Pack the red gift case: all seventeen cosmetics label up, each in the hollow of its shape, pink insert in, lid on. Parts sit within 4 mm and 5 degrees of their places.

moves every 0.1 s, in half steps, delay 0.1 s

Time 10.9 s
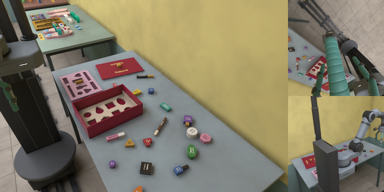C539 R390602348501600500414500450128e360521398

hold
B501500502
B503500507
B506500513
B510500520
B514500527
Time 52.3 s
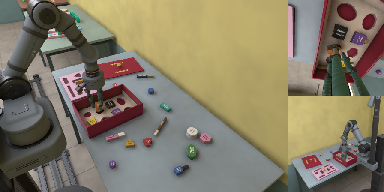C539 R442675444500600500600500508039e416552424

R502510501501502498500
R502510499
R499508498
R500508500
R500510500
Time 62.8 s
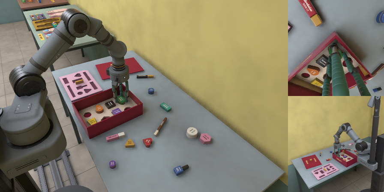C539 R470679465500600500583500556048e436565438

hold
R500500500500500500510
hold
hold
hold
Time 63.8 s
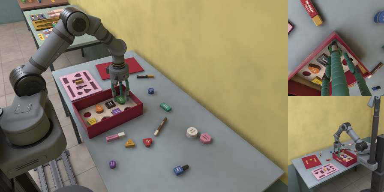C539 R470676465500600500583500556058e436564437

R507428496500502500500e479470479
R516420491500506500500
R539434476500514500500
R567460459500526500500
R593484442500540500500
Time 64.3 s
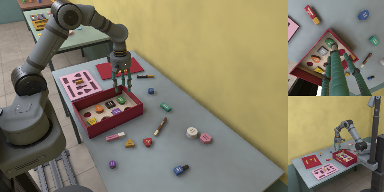C539 R476658461501600501587499550058e432556432

R611496431501554498500
R617502424503564497500
R619504424503570497500
R620504426503576497500
R618506426503578497500e579536463
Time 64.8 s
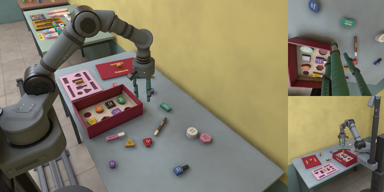C539 R505657442502600502600498496058e451559423

R618506426503580495500e579540463
R617508424505580494500e578544460
R618510426507580496500
R620512426507580496500
R620516426507574496500
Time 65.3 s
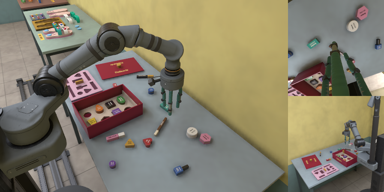C539 R537659421506600503570498429058e473570412

R618520426507568496500
R614526429507560496500
R609534433505552496500
R592542445505538496500
R569546460505524496500
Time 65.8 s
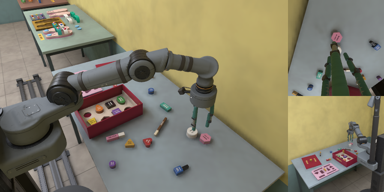C539 R566666402509600503520501402058e499587396

R542538481503512497500
R521530494501504498500
R509518503
hold
hold
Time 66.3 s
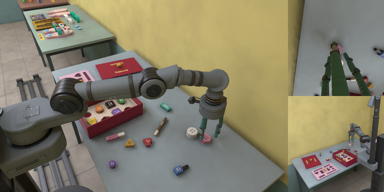C539 R574674397510599504512502401058e508600388

hold
hold
hold
R498508501500502500500
R498518499500506500500
R498524499
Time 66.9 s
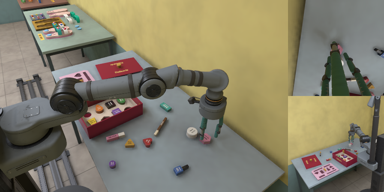C539 R574674397510599504511503401058e508600388

R498524499
R500518500500502500500
R500512500500502500483
R500506500
hold
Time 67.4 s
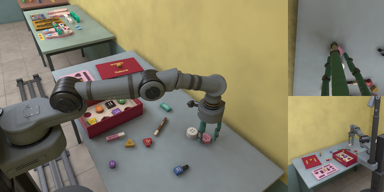C539 R574680397510599503508503400058e508603389

hold
hold
hold
R500498500500500500494
R500486500
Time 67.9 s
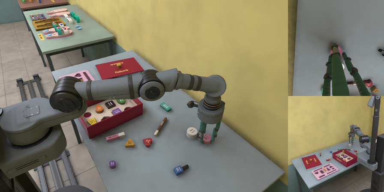C539 R573680397510599503508503400046e507603389

R500468500e502492499
R500444500e501474496
R496426501e499456496
R476430505e479442513
R453444510e452430529
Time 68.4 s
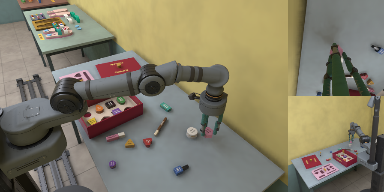C539 R573667397511599504508503400046e507597389

R422460520e431416540
R401470526e409412545
R383478527
R371484529
R363490531
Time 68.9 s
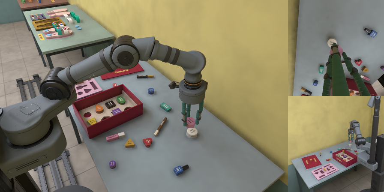C539 R550658403512599504508503400046e486576398

R361494532
R363496531
R364498533
R364500533
R361502532
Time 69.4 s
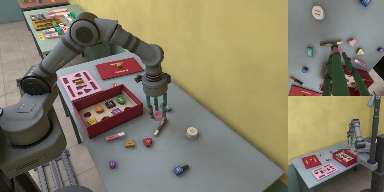C539 R517656411511599504508503400046e455560406

R361502532
R362500534
R364500533499502502500
R365500531
R377502529e409482496
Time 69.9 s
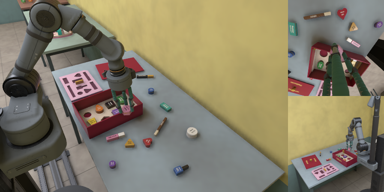C539 R477656421511599503508503400046e426548409

R393502526
R420512518
R445528513
R467552508e515510516
R481574506
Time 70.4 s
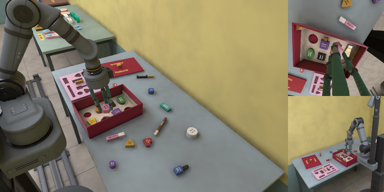C539 R455661427511599503507502400046e409545408

R492570502
R496546501
R498524499502500499500
R500510500
hold
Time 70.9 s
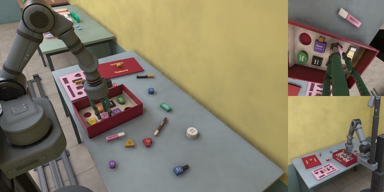C539 R453674427510599503507503400046e417551413

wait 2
R502500499
R502504499
R502508499
R504508499
R503508497
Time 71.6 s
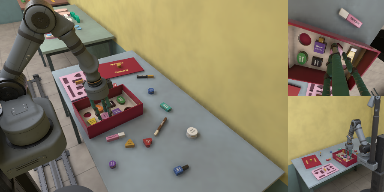C539 R453675427510599503507503400046e418551413

R501508498502500499500
R500510500
R500510500
R500510500
R500508500
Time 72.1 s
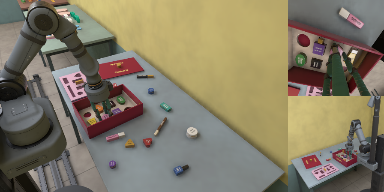C539 R454677427510599504507503400046e420553413

R500508500
hold
hold
R500500500
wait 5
R500500500500500500510
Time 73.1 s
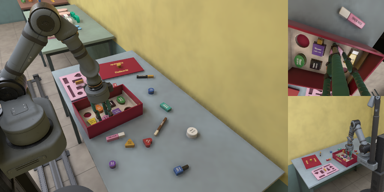C539 R454679427510599504507503400046e420554413

R500500500500500500509
hold
hold
R500494500
R500482500
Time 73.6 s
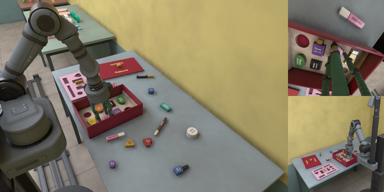C539 R454679427510599504507503400055e420554413

R500468500
R500456500
R504442499
R512430498
R532434494
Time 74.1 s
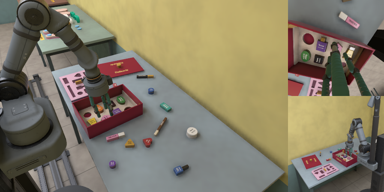C539 R454667427511599504507504400055e414548411

R562454490499498502500
R593476482497494503500
R619494478497492503500
R630502475499490502503
R634504474499488502500
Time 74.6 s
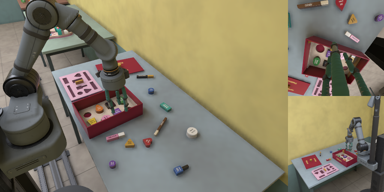C539 R476658422508600503512502401055e423547410

R634504474499488502505
R634504474497488503500
R634506474499488502500e610554491
R634508474499488502500e609554488
R632512472499488502500e614554484
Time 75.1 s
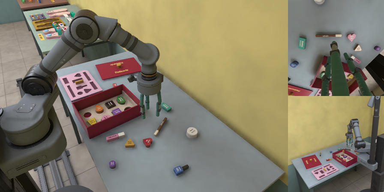C539 R512660415503600501523500403060e454558409

R634514474498488501500e620560482
R634518474500488500500
R630522475500490500500
R621530478500492500500
R599538482502494499500
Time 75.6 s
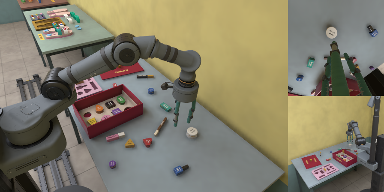C539 R543663408500600499532499405060e487576403

R571538487501496498500
R540530494
R518522503
R506512505
hold
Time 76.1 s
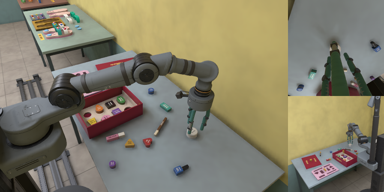C539 R559672405499600499535500407060e502591397

hold
hold
hold
R499512502
R499524502
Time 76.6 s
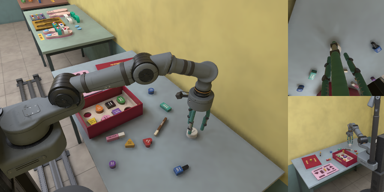C539 R560672405500600500535500406060e502591397

R499530502
R501528502
R500522500
R500516500500498500483
R500508500
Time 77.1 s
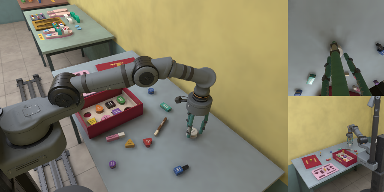C539 R560679405500600500535500406060e502594398

R500502500500500500500
hold
R500500500
hold
R500498500500500500494
R500486500
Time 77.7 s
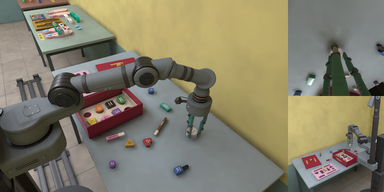C539 R559680405500600499536500407048e502595398

R496472501
R484452509
R464438519e462446520
R438434531e441434533
R417442542498498501500
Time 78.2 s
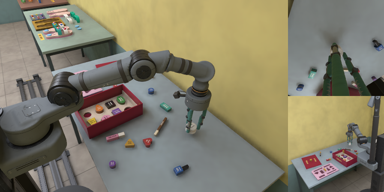C539 R556671407501600500536500407047e498587400

R399454552499498502500
R389464555499498502500
R385474556499498502500
R382480559499496502500
R382486559
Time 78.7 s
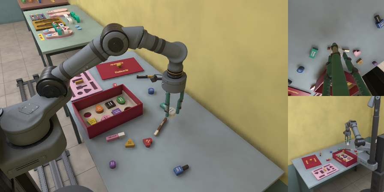C539 R530659420501600500537500407048e474568411

R382490559499498502500
R382492559499498502500e407470532
R384494558499496502500e406476529
R389498555
R398506550
